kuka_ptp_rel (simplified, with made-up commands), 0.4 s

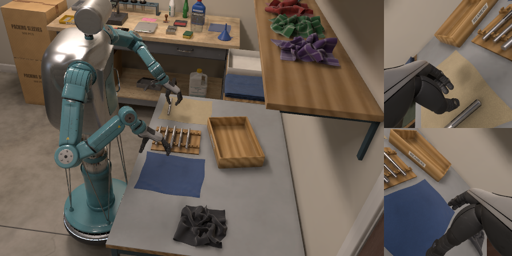R joints -7 40 7 142 31 -89 27, 358 -309 970, 0 0 -100, 100 0 0, 96, tips 15 -12 123, 21 106 124, 4 106 125. L joints 47 61 -74 120 22 -60 67, 428 241 876, 0 0 -100, -99 11 0, 23, tips 16 -28 124, 21 -65 125, 4 -66 125. Torso joints 365. Base. Camera 446 -1463 1960, 5 80 -59, 100 -2 6

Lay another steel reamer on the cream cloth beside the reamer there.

R: PTP_REL {A1 0.28, A2 0.14, A3 0.14, A4 0.25, A5 0.29, A6 -0.41, A7 0.15}
L: PTP_REL {A1 4.12, A2 -15.30, A3 -1.12, A4 -5.48, A5 -1.03, A6 -10.42, A7 1.86}
L: GRIP(22.5)
SET_torso({t1 -2.0})
